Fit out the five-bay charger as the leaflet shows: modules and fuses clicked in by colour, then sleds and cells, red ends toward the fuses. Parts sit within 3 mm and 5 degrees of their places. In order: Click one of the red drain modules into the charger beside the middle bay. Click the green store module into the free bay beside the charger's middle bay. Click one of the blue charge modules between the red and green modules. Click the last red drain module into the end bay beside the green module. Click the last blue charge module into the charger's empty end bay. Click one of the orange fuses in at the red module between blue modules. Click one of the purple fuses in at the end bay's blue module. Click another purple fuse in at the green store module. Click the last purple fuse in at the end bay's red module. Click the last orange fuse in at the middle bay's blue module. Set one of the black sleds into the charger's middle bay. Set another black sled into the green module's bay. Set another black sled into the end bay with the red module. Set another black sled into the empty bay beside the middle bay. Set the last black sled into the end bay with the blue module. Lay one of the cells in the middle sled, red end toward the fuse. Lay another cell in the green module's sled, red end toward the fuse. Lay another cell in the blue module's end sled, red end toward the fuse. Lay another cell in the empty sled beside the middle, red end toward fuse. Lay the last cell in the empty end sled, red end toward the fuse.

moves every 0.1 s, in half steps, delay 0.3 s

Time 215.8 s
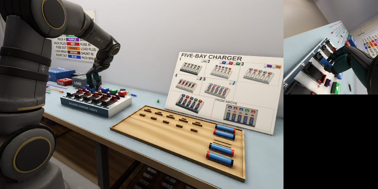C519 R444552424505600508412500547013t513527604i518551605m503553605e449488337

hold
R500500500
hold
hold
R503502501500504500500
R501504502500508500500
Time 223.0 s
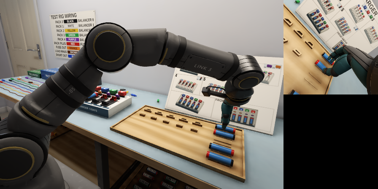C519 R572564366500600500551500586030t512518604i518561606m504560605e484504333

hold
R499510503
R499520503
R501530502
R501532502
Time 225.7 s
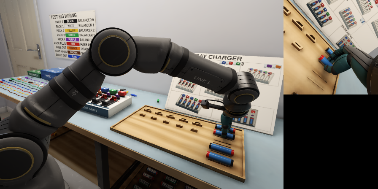C519 R572571366500600500552500585014t513526604i518552605m503553605e486506333

R466410517503520501500
R436402529501532502500
R407410543501542502500
R383430552502546504500
R369452559504548503500
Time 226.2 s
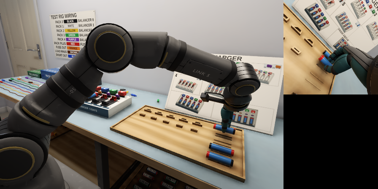C519 R570562367500600500556500583013t513526604i518552605m503552605e479500333

R361468561504550503500
R359482562504550503500
R358490564504550503500
R356496565504550503500
R357498567504548503500
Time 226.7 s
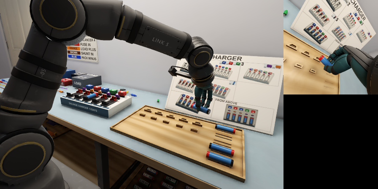C519 R547550377499600502579500562013t513526604i518552605m503552605e455487329

R357498567503550501500
R360496565504550500500
R360496563504552498500
R361496563504552498500
R360498563504552498500
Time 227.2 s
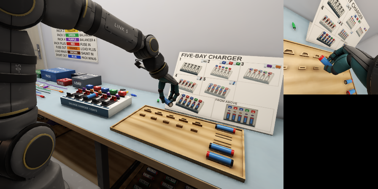C519 R519550390498600504594501534013t513526604i518552605m503552605e445484320

R358498564504550500500
R358498564504550500500
R356500565504550500500
R358500564504550500500
R356502565504550500500
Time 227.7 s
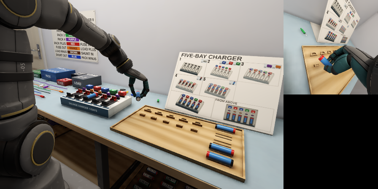C519 R492550402500600507600500501013t513526604i518552605m503552605e442484325

R357504563504550500500
R370516556502544499500e458538592
R396530546502536499500e460538577
R428532530502524499500
R461524516
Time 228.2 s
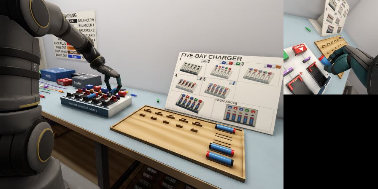C519 R465550415503600509595500468013t513526604i518552605m503552605e437489341

hold
hold
hold
hold
hold
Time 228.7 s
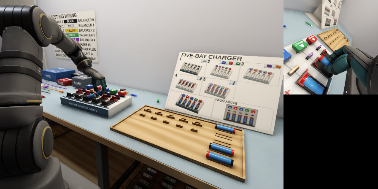C519 R453554420505599510590499456013t513526604i518552605m503552605e433493348

hold
Rt500513496m501495498
R504498500
hold
hold
R504500498
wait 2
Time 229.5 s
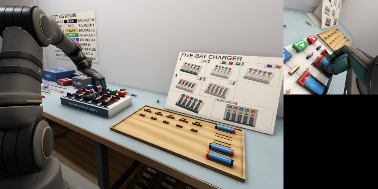C519 R453554420505599510590500456013t512526604i518552605m504552605e433493348

hold
R502504499500502500500
R501508497499504503500
R500510496
R500510496
R499508494500500500500
R499506494
R499504494500500500500
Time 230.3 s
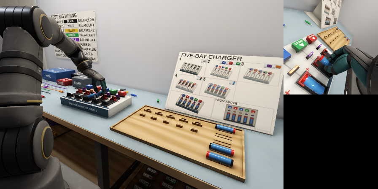C519 R453556420504599509589500454013t512526604i518552605m504552605e433493349

R500504496498500501500
R502506499496500502500
R503510501493500503500
R504514505489500505500
R504516505488500508500
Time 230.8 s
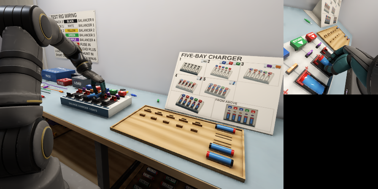C519 R453557419504600509589500454013t512526604i518552605m504552605e433493348

R504518505488500508500
R504514503489500505500
R504510503
hold
hold
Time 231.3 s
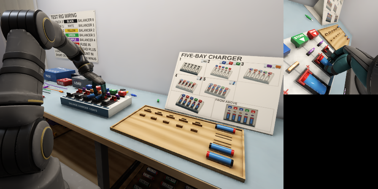C519 R453560419501600502589500454013t512526604i518552605m504552605e433495352

hold
Rt501510497i500495498m500496498
Rt500503499i500498499m500499499
Rt500499500i500501500m500501500
Rt500499500i500501500m500501500
Rt500498500i500502500m500502500
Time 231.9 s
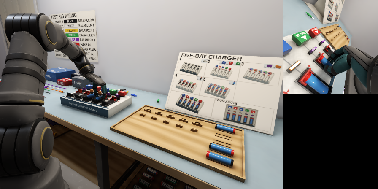C519 R453561420500600500589500454014t512526604i518552604m504552605e433496353

Rt500498500i500503500m500503500
Rt500494500i500506500m500507500
Rt500495500
hold
hold
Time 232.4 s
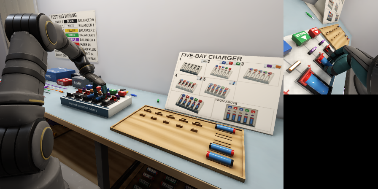C519 R453561420500600500589500454020t512523604i518555604m504555605e433496353

Ri500501500
Ri500501500
Ri500501500
Ri500501500
R502498499i500500501
R502492499
R502482499
R502468499
R507456501
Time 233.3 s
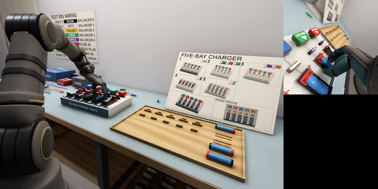C519 R453561420500600500589500454030t512518604i518561605m504561605e433496353

R532448507501492502500
R565446515501482502500
R603456521500470500500
R631472523500462500500
R648486522500456500500
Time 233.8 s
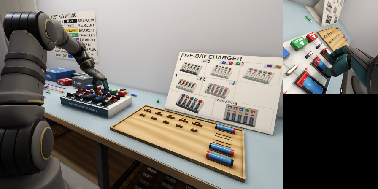C519 R456553420500600500590500457029t512518604i518560606m504561605e435495352

R656494515500454500500
R658498510502454499500
R659498503502452499500
R659500494502452499500
R659498485502452499500
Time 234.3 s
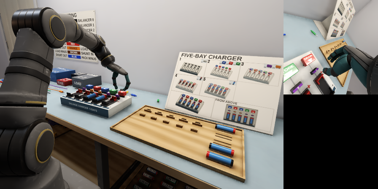C519 R483550424499600499599501483029t512518604i518560606m504561605e442493350

R660498476502454499500
R657498466502454499500
R654500456502454499500
R653500448501452497500
R648500439501452497500
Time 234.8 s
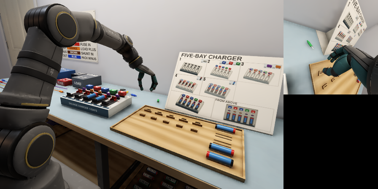C519 R513550422499600500599501514029t512518604i518560606m504561605e451493347

R645498432501452497500
R640498421502454499500
R634500415502454499500
R630504406502452499500
R626508401502452499500
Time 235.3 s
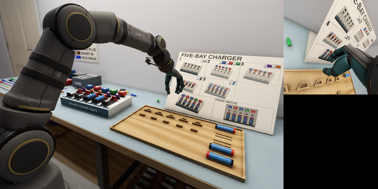C519 R541550410499600500590501544029t512518604i518560606m504561605e463494342

R620516395501452497500
R614524391501452497500
R604538390501452497500
R594552392500454500500
R572566414500462500500
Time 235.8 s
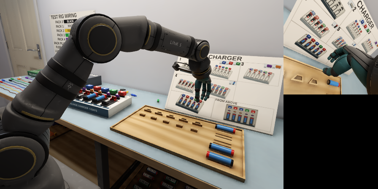C519 R564552392500600500572500569029t512518604i518560606m504561605e480500333

R548570439500470500500
R526554465
hold
hold
hold
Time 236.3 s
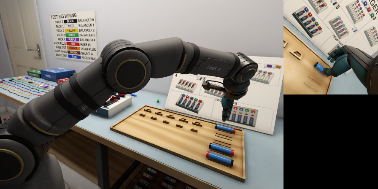C519 R578563376500600500554500584029t512518604i518560606m504561605e493512326

hold
hold
hold
R499500503
R497500504
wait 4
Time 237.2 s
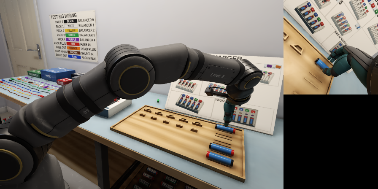C519 R578565376500600500553500585029t512518604i518560606m504561605e494513325

R502510499
R502520499500498500500
R502530499
R500532500
R500528500
R500522500
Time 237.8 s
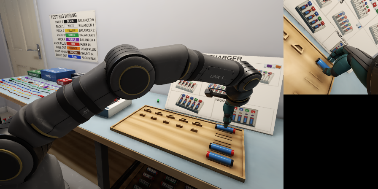C519 R578567376500600500552500585029t512518604i518560606m504561605e494513325

hold
hold
hold
hold
Rt501502500i500496499m500498500
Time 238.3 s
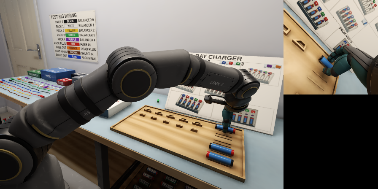C519 R578571376500600500552500586029t512518604i518560606m504561605e494514325

Rt501508500i500491499m500492500
Rt500507500i500493500m500493500
Rt500504500i500498500m500499500
Rt501509498i500495499m500499499
Rt501513496i499491497m500497499
R500496500t501513496
R500478500i499491497m500496499
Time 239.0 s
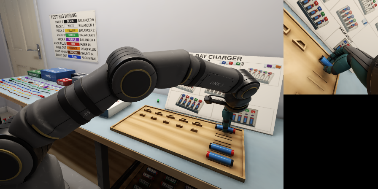C519 R578571376500600500552500586018t513524604i518554605m504555605e494514325

R496456502i500490497
R479426508500490500500
R455406517499478498500t501512497m500496499
R424406530499468498500
R395418540499462498500
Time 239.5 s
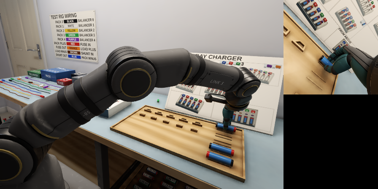C519 R578568376500600500552500586014t513527604i518553605m503554605e494513325

R374442548499460498500
R365458552499460498500
R359474553499460498500
R357484554499458498500
R355492554499458498500
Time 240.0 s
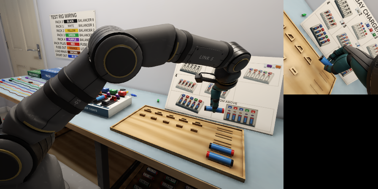C519 R562552382502600500533500595014t512527604i518552605m503553605e483500324

R355496554499458498500
R356498556500460500500
R355500554500460500500
R355500554500458500500
R355500554499458498500
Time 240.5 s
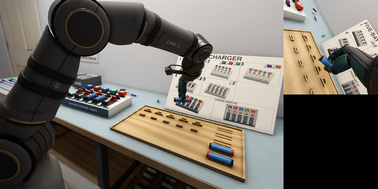C519 R535550393504600500506500600014t512527604i518552605m503553605e469491323

R357500554501458497500
R358500555501458497500
R357500554502458499500
R357500554500460500500
R357500554500460500500
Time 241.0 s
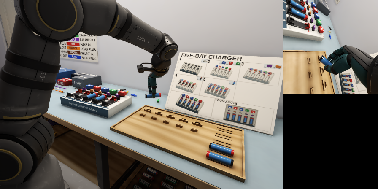C519 R507550403506600501479500598014t512527604i518552605m503553605e458487323

R357500554501460497500
R358498555501458497500
R358500555502458499500
R358500555502458499500e510506522
R357500554502460499500e518510527
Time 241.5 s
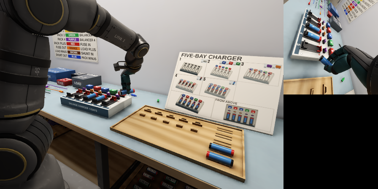C519 R480550414506600503454500589014t512527604i518552605m503553605e453486325

R357498554502460499500
R359498553502460499500
R357498554502458499500
R359500553504458498500
R357502554504458498500
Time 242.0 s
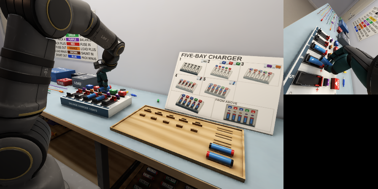C519 R452550425507600505431501573014t512527604i518552605m503553605e456488331

R363508553504462500500
R384522545503468501500t502513495i499492497m500496498
R414532533503476501500
R449530518
R476518510
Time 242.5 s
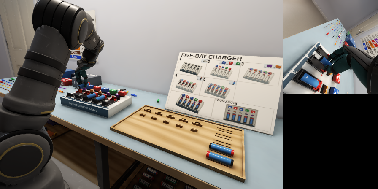C519 R425550435506599508414501552014t512527604i518552605m503553605e458494345

R492506502500496500500
R498500501500498500500
hold
hold
R503504501501502502500
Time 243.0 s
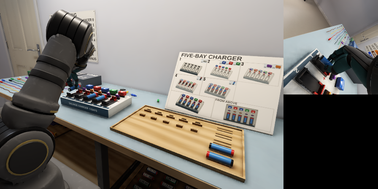C519 R416555439505599510410500544013t513527604i517553605m503553604e458497350

R503508501501504502500
R502510499
R500510496500504500500
R499508494
R498504492t501512497
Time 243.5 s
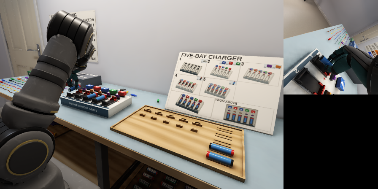C519 R416556439504599510411500545013t513527604i517553605m503553604e458497350

R499504494498500501500
R500504496
R502506499495500503500
R503508501493500503500
R504512505489500505500
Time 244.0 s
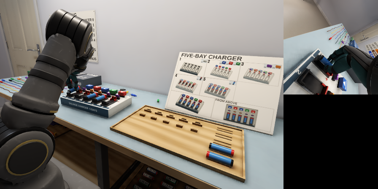C519 R416557438505599509411500546014t513527604i517552605m503553604e458496350

R504516505487500506500
R504516505487500506500
R504516503
R504510503495500504500
hold
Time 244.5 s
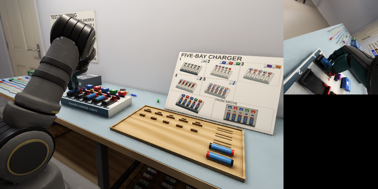C519 R416560438502600503411500546014t513527604i517552605m503553604e459499353

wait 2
R500500500
hold
Rt500506498i500496499m500498499
Rt500501500i500500501m500500501
Rt500499500i500501500m500501500
Rt500499500i500502500m500502500
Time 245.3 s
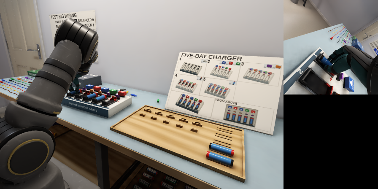C519 R416561439500600500411499546014t513526604i517552605m503553604e459500354

Rt500498500i500502500m500503500
Rt500497500i500503500m500503500
Rt500494500i500506500m500505500
Ri500508500m500504500
R502498499i500505500
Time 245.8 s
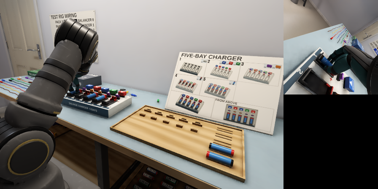C519 R416561439500600501411499546018t512524604i517554605m503556605e459500354

Ri500501500
hold
hold
hold
hold
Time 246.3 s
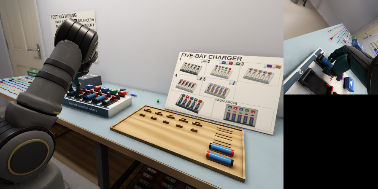C519 R416561439500600501411499546029t512519604i517560605m503560605e459500354

R502494499
R502488499
R502476499
R502462499
R514450491500504500500
R538442477500512500500
R569448458498520501500
R597464440498530501500
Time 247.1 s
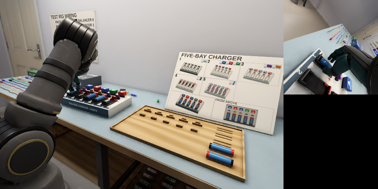C519 R416557439500600501411499546029t512519604i517560605m503560605e459499353

R615480426498536501500
R625492419500540500500
R629498418499540498500
R629500418499542498500
R629500418497542499500
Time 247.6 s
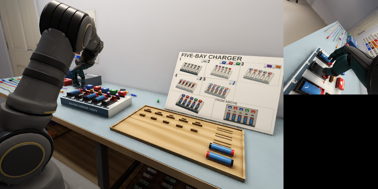C519 R431550429499600501420499559029t512519604i517560605m503560605e458490337

R629500418498542501500
R629500418498542501500
R629500418500540500500
R629500418500540500500
R631498417500540500500
